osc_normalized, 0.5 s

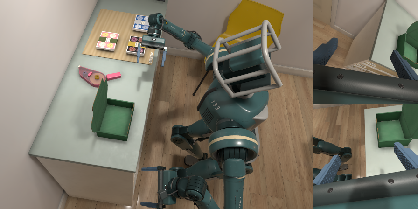R 401 -211 209, 2 84 -54, 99 4 10, 110. L 364 370 171, 78 -11 -62, 9 -95 29, 110. Camera 382 624 1103, -3 -55 -83, -99 -8 9

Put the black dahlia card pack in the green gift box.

[0.163, -0.455, -0.140, -0.182, 0.084, -0.037, -1.00, 0.000, 0.000, 0.000, 0.000, 0.000, 0.000, -1.00]
